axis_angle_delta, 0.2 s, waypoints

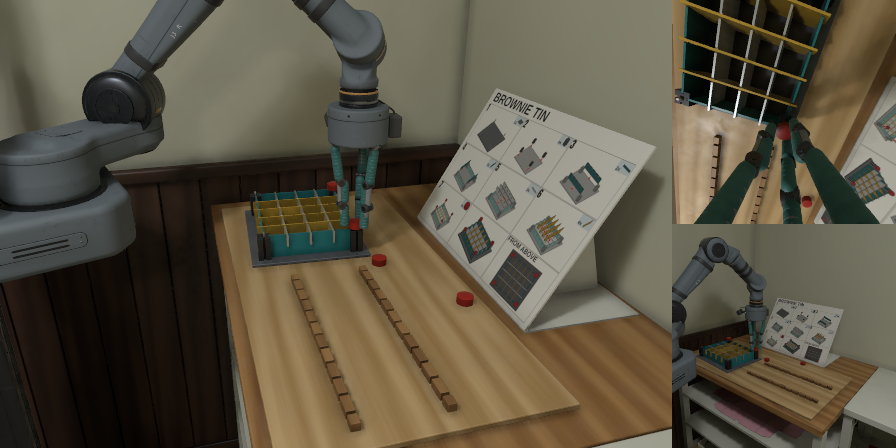R 513 -132 78, -1 0 -100, 78 63 -1, 24. Base. Camera -9 -873 470, 50 77 -41, 84 -54 0

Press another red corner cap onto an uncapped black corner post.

position: 0.1 -0.1 -0.9; rotation: -0.47 -0.87 -0.18 0.2; gripper: 1.5
